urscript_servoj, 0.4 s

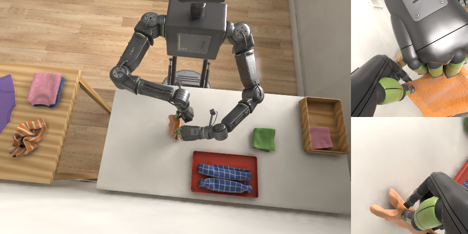R joints 90 20 -87 99 85 -83 -24, 444 -29 120, 24 -46 -86, -11 86 -49, 0, tips 12 34 124, 17 51 125, 7 45 63, -10 43 56, -22 42 51. L joints 59 26 -55 79 108 -58 -53, 528 -16 119, 1 -48 -88, -10 87 -48, 0, tips 14 -52 123, 14 -70 126, 6 -46 62, -10 -43 56, -22 -42 51. Torso joints 368. Base. Camera 750 -16 1125, -29 -3 -96, -11 99 0
servoj([1.5697, 0.3567, -1.5162, 1.7352, 1.4806, -1.4456, -0.4131]) # right
rq_move(255) # right
set_thumb([0.012, 0.034, 0.124]) # right
set_index([0.017, 0.051, 0.125]) # right
set_middle([0.007, 0.045, 0.063]) # right
set_ring([-0.010, 0.043, 0.056]) # right
set_little([-0.022, 0.042, 0.051]) # right
servoj([1.0381, 0.4533, -0.9546, 1.3717, 1.8931, -1.0089, -0.9241]) # left
rq_move(255) # left
set_thumb([0.014, -0.052, 0.123]) # left
set_index([0.014, -0.070, 0.126]) # left
set_middle([0.006, -0.046, 0.062]) # left
set_ring([-0.010, -0.043, 0.056]) # left
set_little([-0.022, -0.042, 0.051]) # left
set_torso([0.368])
set_base([0.000, 0.000, 0.0000])

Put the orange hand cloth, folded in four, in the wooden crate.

servoj([1.5553, 0.2095, -1.5598, 1.6277, 1.4442, -1.4720, -0.3753]) # right
set_thumb([0.019, 0.068, 0.109]) # right
set_index([0.024, 0.019, 0.106]) # right
set_little([-0.021, 0.041, 0.051]) # right
servoj([0.9423, 0.5065, -0.8746, 1.3549, 1.9764, -1.0427, -1.0673]) # left
set_thumb([0.019, -0.079, 0.108]) # left
set_index([0.021, -0.036, 0.112]) # left
set_middle([0.006, -0.045, 0.062]) # left
set_little([-0.021, -0.041, 0.051]) # left
set_base([0.000, 0.000, -0.0002])
